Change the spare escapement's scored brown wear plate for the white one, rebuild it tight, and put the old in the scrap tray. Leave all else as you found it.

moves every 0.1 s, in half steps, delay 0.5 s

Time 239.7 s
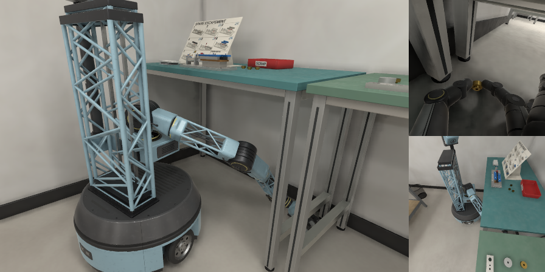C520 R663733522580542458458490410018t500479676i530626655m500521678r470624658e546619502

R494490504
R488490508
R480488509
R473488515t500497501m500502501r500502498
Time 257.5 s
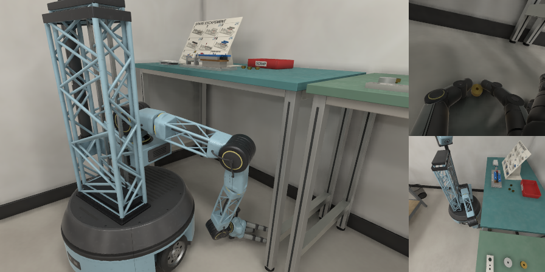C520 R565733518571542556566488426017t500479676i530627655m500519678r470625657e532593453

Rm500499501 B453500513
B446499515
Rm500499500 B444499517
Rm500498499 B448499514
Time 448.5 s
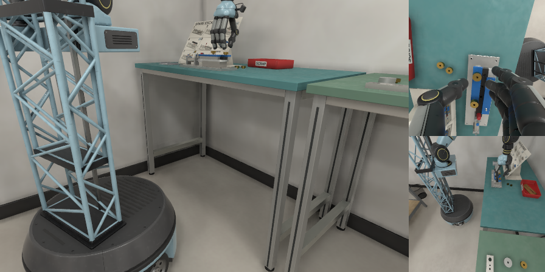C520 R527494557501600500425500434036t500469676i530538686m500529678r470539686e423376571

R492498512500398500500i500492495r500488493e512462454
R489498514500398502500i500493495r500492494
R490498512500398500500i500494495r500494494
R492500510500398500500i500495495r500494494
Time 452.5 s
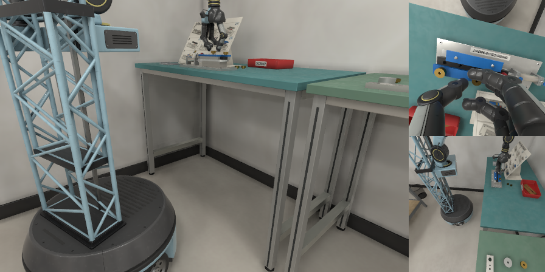C520 R513499574500600499425501566036t500469676i530491661m500529678r470482650e445350525

Rt500508500m500490500
Rm500488500
hold
Rm500494500
Rt500503500m500493499
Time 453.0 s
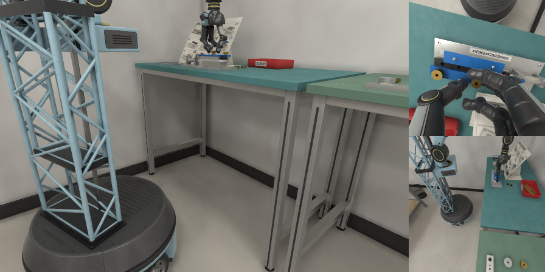C520 R513501574500600499425501566036t500469676i530491661m500529678r470482650e446351526

Rt500505500m500490499
Rt500506500m500487498
Rt500508499m500485497
Rt500508498m500483495
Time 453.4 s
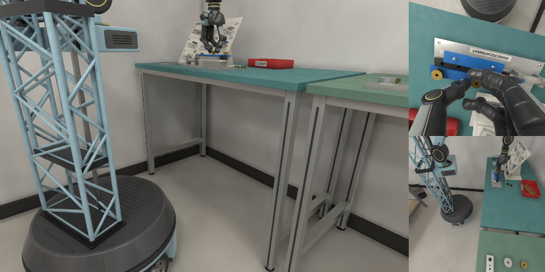C520 R513501574500600499425501566021t500476676i530491661m500520679r470482650e446351526

Rt500509496m500483493
hold
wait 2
R502502498500540502500
R502502498500580502500e481504527
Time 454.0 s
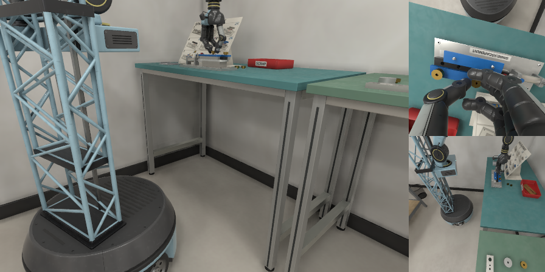C520 R513501574500600499425501566019t500476677i530491661m500518680r470482650e445351526

R500502500500598500500
R500502500500600500500
R500502498500602500500
R500502498500602500500
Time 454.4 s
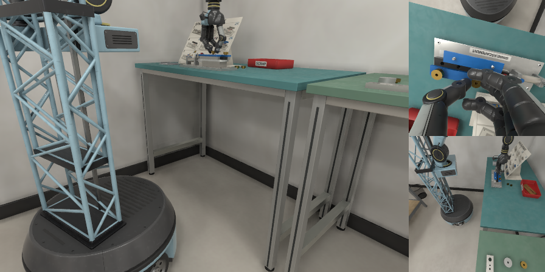C520 R513501574500600499427501568018t500477676i530491661m500518679r470482650e445351526

R500502498500602500500
R500502498500602500500
R500502498500602500500e473510537
R498502496500600500500
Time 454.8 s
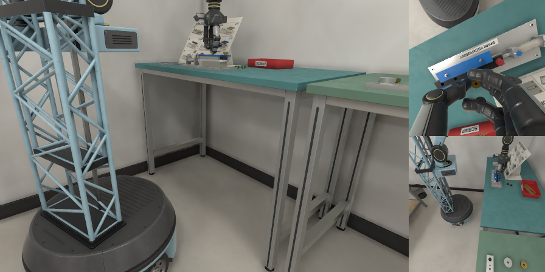C520 R513501574499600500487500599018t500477676i530491661m500518679r470482650e441352531

R498502498500600500500
R498502498500602500500
R496502498500602500500
R496502498500602500500e468520543
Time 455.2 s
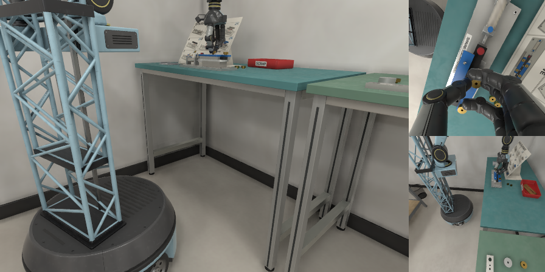C520 R513501574500600500556500583018t500477676i530491661m500518679r470482650e437353537

R496502498500600502500
R496502500500600502500
R496502500500602500500
R496502500498602500500
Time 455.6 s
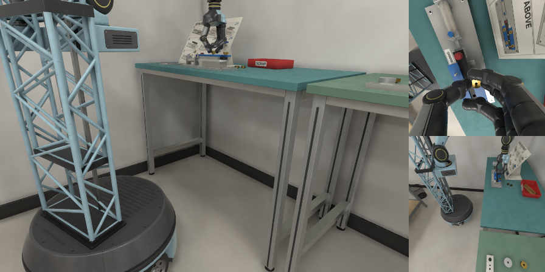C520 R513501574500600501597500525018t500477676i530491661m500518679r470482650e431355544

R496502500498602500500e466534551
R498502500500600500500
R496502500500600500500
R496502500500600500500e468540549
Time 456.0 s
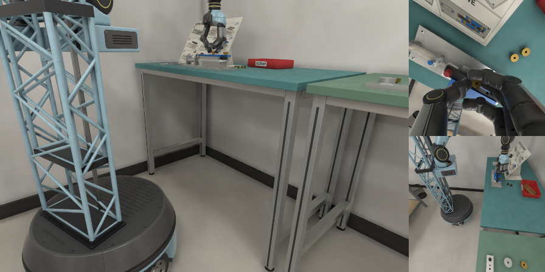C520 R513501574500600501584500446017t500478676i530491661m500518679r470482650e424360554

R498504502500600500500
R498504502500598500500
R498502502500596500500
R498504502500596500500e474550547
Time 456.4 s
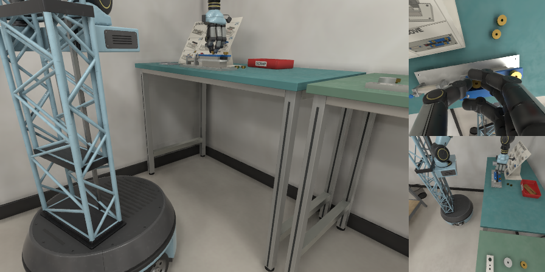C520 R513501574500600500528500404017t500478676i530491661m500518679r470482650e418367563

R498504502500596500500
R500504502500596500500
R500502500500592500500t500499501m500498498
R500502502500564500500m500496497e489536528
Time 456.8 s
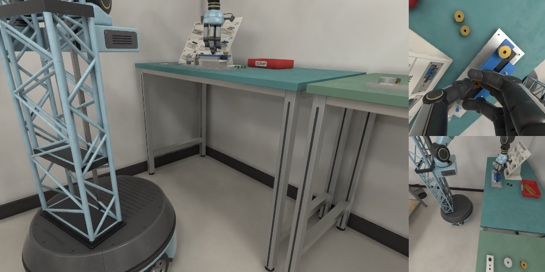C520 R513501574501600500459500409017t500478676i530491661m500518679r470482650e412375572

Rm500496496
R500502500500506502500t500501500m500493495
Rt500503499m500491496
Rt500504498m500489497
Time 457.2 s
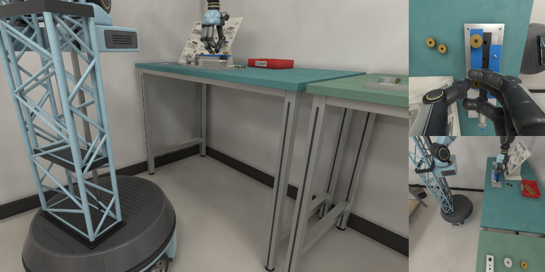C520 R513501574501600500415501448017t500478676i530491661m500518679r470482650e408382579

Rt500493500m500506500
Rt500488500m500511499
Rt500483500m500509498
Rt500493500m500509499
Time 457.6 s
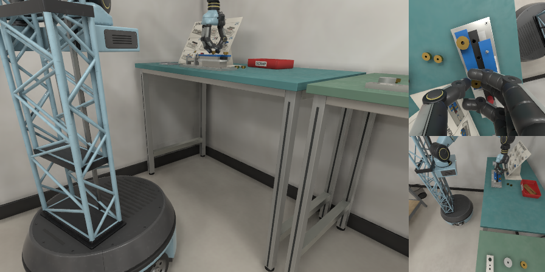C520 R513501574500600500406500466019t500476677i530491661m500518677r470482650e406386582

Rt500502499m500502501
Rt500507499m500500502
Rt500507499m500498502
Rt500505500
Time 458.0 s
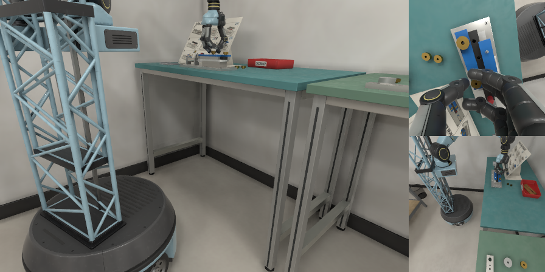C520 R513501574500600500406500466031t500469677i530491661m500524676r470482650e406386582

hold
hold
hold
hold
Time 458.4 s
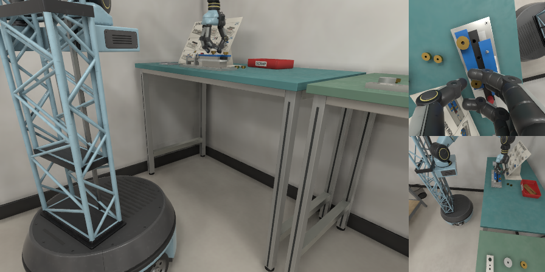C520 R513501574500600500406500466038t500467676i530491661m500528677r470482650e407386582

R500498500500486500500
R500496500500470500500
R500494500500442500500
R500494500500420500500e513460468
R502494500500408500500
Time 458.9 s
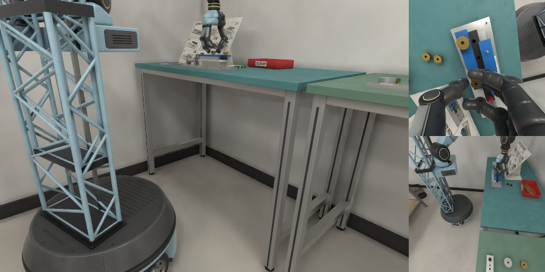C520 R513501574500600500406500466033t500471676i530491661m500527678r470482650e407386582

R500498500500406500500
R500498500500406500500e522458459
R500498498500404500500
R500500500500404500500
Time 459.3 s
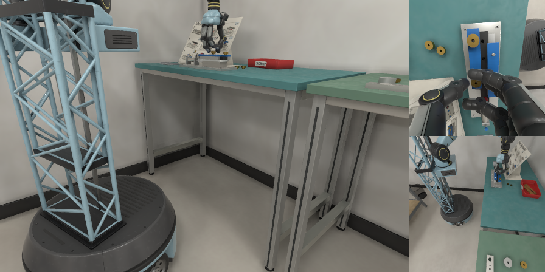C520 R513500574500600500425500433032t500471676i530491661m500527678r470482650e408381578

R500500500500402500500e528462457
R500498500500402500500
R500498500500402500500
R500500500500400500500
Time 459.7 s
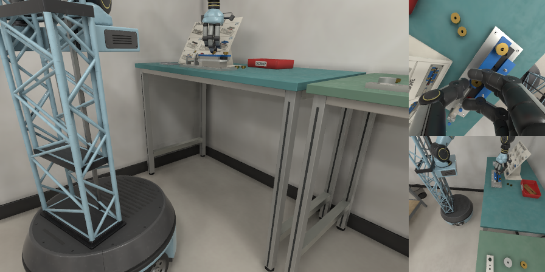C520 R513500574500600500485500401032t500471676i530491661m500527678r470482650e413372569

R500500500500400500500e530474457
R500498500500398500500
R500498500500398502500
R500498498500398502500e530480461
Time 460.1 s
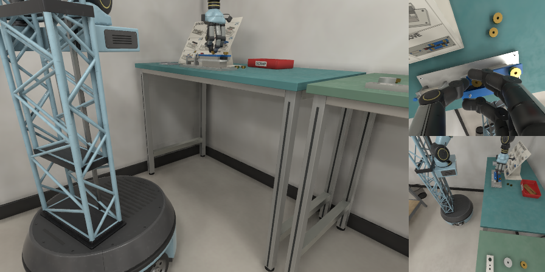C520 R513500574500600500545500411032t500471676i530491661m500527678r470482650e418366562

R500500500500398500500
R498500500500398500500
R500498500500398500500
R502500500500398502500
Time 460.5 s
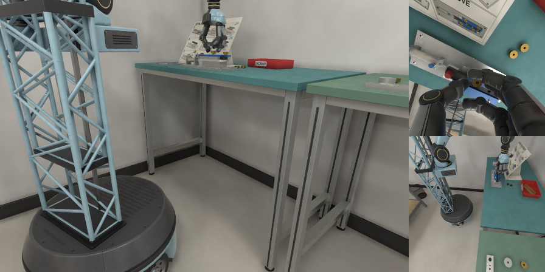C520 R513500574500600500596500473032t500471676i530491661m500527678r470482650e426358551

R500500500500398502500e525490469
R500500500500398500500
R500498500502400500500
R500498500500402500500
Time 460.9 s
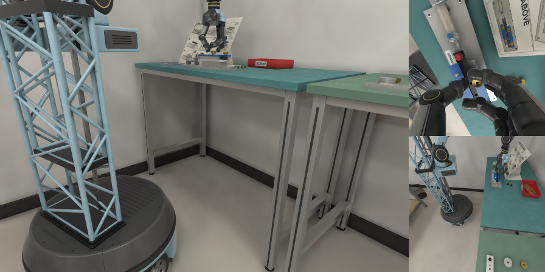C520 R513500574500600500589500545032t500471676i530491661m500527678r470482650e432355543

R500500500500402500500
R500500502500402500500
R500500498500402500500e521496477
R500504498500404500500
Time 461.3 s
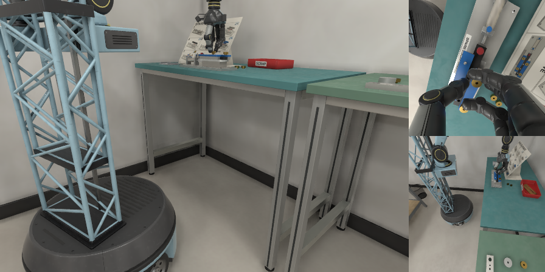C520 R513500574500600500543500590032t500471676i530491661m500527678r470482650e435353538

R498508500500404500500
R500506500500424500500
R502502500500460500500
hold
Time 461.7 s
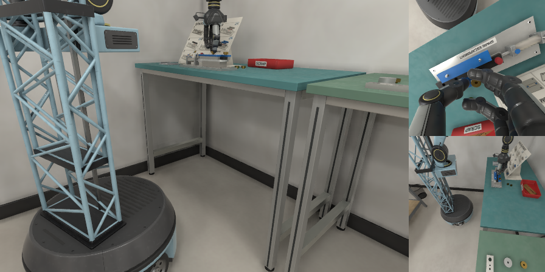C520 R513500574500600500474500597032t500471676i530491661m500527678r470482650e441352531

hold
hold
Rt500508500m500490500
hold
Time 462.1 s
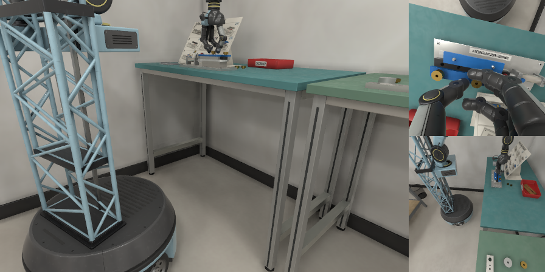C520 R513501574500600500424501565032t500471676i530491661m500527678r470482650e445351526

hold
Rt500504500m500494500
Rt500506499m500491499
Rt500509498m500488498
Rt500511497m500485497
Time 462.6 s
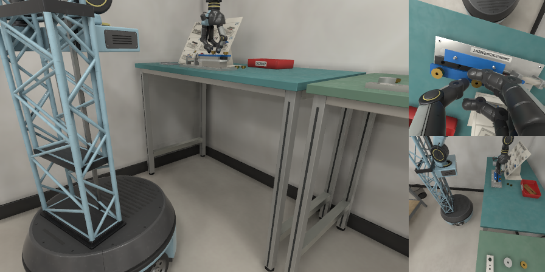C520 R513501574500600500423501564026t500474676i530491661m500523678r470482650e446351526

Rt500513496m500483495
Rt500514495m500482493
Rt500514494m500481492
hold
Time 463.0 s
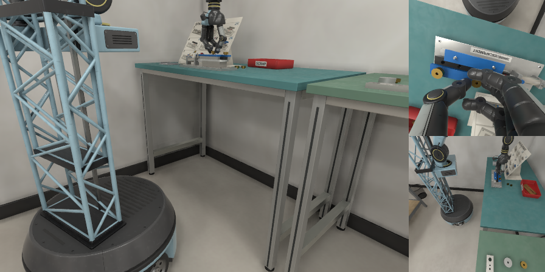C520 R513501574500600500423501564020t500477677i530491661m500520679r470482650e445351526

hold
R498502500500540502500
R498504500500580502500
R498504500500600500500
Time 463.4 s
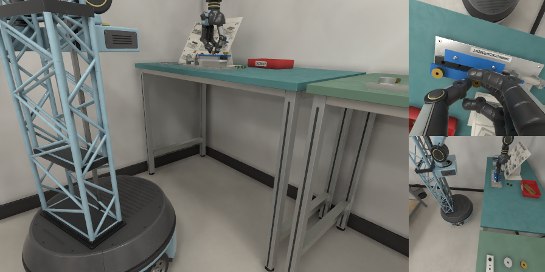C520 R513501574500600500423500564018t500478677i530491661m500519680r470482650e445351526

R498502500500602500500t500501500m500496498e473506535
R498502500500602500500t500502500m500494496
R498502500500602500500t500503500m500493496
R498502498500602500500t500505499m500490495
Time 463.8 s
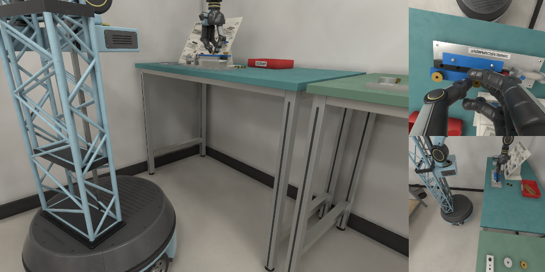C520 R513501574500600500443500582017t500479676i530491661m500519679r470482650e444351528

R498504498500600500500t500507498m500488495
R498504500500600500500t500509497m500485495
R498502500500602500500
R498502500500602500500e472514539
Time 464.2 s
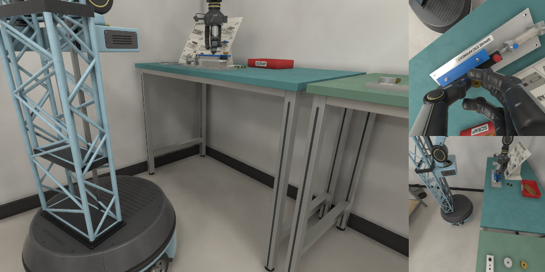C520 R513501574500600500512500599019t500477677i530491661m500519678r470482650e439352534

R498502500500600500500t500502499m500495500
R498502500500600500500m500493500
R498504500500600500500t500503498m500489499
R498504500500602500500t500504498m500486497e470522545
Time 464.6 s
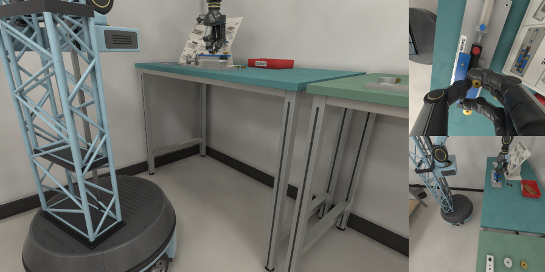C520 R513501574500600500575500566018t500478676i530491661m500519678r470482650e434354540

R498504500500602500500t500505498m500483495
R498504500500600500500t500506498m500481492
R498502500500600500500e468530545
R496504500500600500500t500502500m500497497
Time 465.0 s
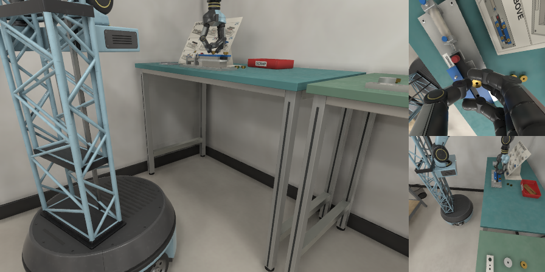C520 R513501574500600500600500509019t500478676i530491661m500520679r470482650e430356546

R496502502500600500500t500504500m500496496
R498502502500602500500t500505500m500494496
R498502500500600500500t500506500m500490495e468540551
R498502500500598500500t500507499m500486495
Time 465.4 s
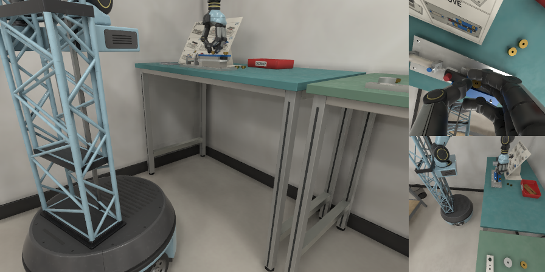C520 R513501574500600500581500441018t500478676i530491661m500519680r470482650e424360555

R498502500500598500500t500508498m500483495
R498502500500596500500
R498504500500596500500e474550545
R498504500500596502500t500501498m500495500
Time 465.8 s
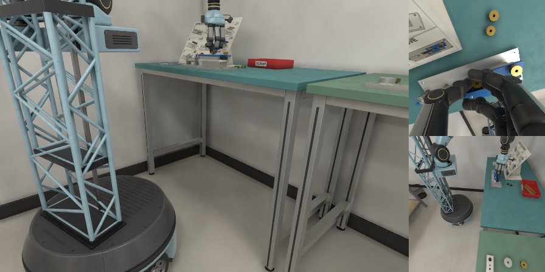C520 R513501574501600500512500401019t500479677i530491661m500521678r470482650e416369566

R498504500500594502500t500502496m500493499
R500504500500590500500t500504496m500491499
R500504500500562500500t500506495m500488497e485538529
R500502500500528500500t500509496m500487496
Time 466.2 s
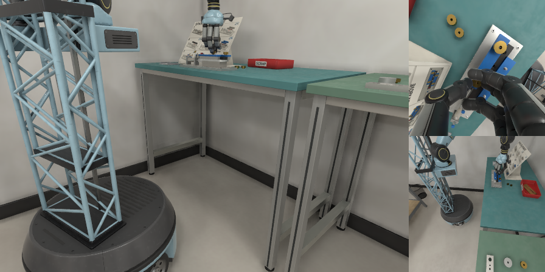C520 R513501574501600500453501412018t500479677i530491661m500519678r470482650e411375573

Rt500511497m500486494
hold
Rt500495500m500508500
Rt500491499m500513500
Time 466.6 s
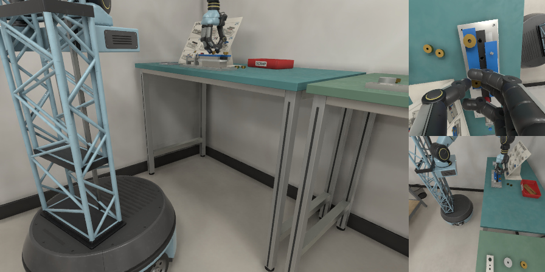C520 R513501574501600500409501458019t500477675i530491661m500519679r470482650e407384580

R500502500t500488499
Rt500491499m500510500
Rt500499501m500501500
Rt500503501m500497499
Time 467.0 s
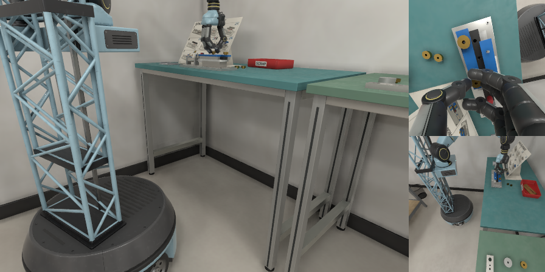C520 R513501574501600500407501464018t500477675i530491661m500519679r470482650e406387582

Rt500504502
hold
hold
Rm500499500
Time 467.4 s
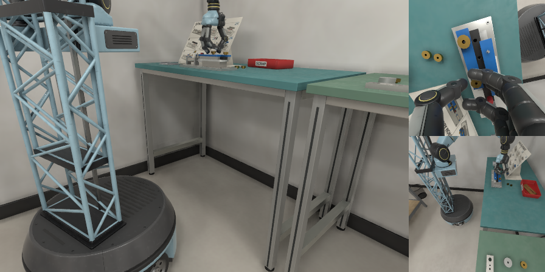C520 R513501574501600500407500464040t500467674i530491661m500531679r470482650e406387583

hold
hold
R500496500500486500500
R500494500500470500500
R500494500500444500500
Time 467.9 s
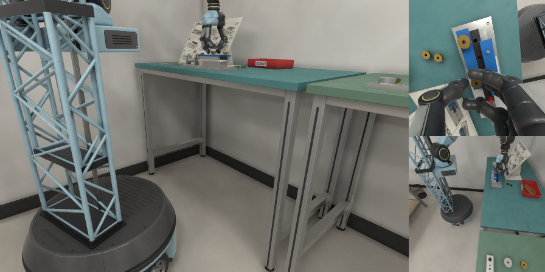C520 R513501574501600500407501464033t500471676i530491661m500527678r470482650e406387583

R500496500500420500500
R500496500500408500500
R500496498500406500500e521458463
R500498500498406500500
R500500500498404500500
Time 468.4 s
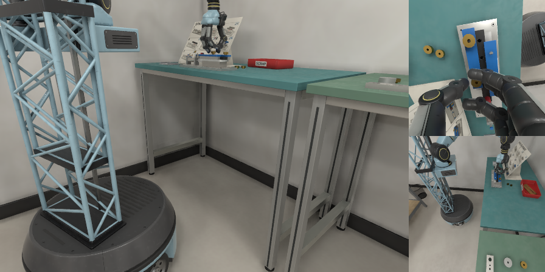C520 R513501574501600500417500444033t500471676i530491661m500527678r470482650e407383580

R500500500500402500500
R500498500500402500500
R500498500500402500500e528464457
R500498500500402500500
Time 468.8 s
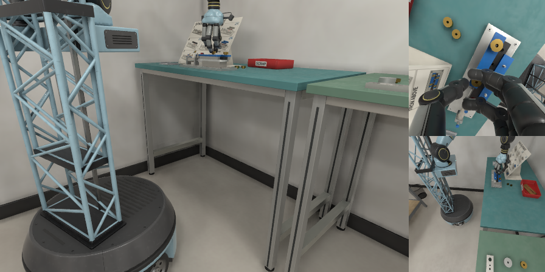C520 R513500574500600500470500405033t500471676i530491661m500527678r470482650e412374572

R500500500500400500500
R500500498500400500500
R500498500500398500500e530476457
R500498500500398502500
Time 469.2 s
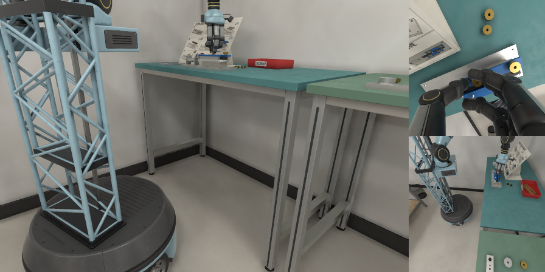C520 R513500574501600500531500405033t500471676i530491661m500527678r470482650e416367565

R500498500500398502500
R500500500500398500500
R500500500500398500500e527484463
R500500500500398500500
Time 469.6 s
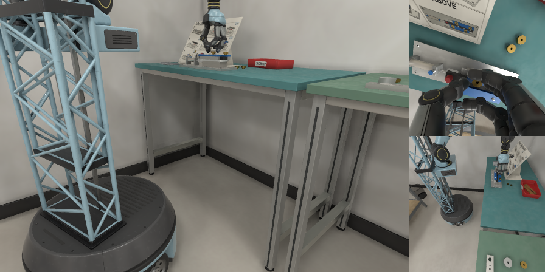C520 R513500574500600500586500450032t500471676i530491661m500527678r470482650e422361555

R502500500500398502500
R502498498500400502500
R500498500500400500500e523490469
R498500500502400500500
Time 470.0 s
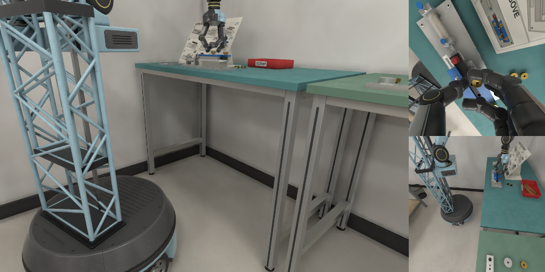C520 R513500574500600500598500522032t500471676i530491661m500527678r470482650e429356547

R498500500500400500500
R502500498500402500500
R500500500500402500500e521494475
R500500500500402500500
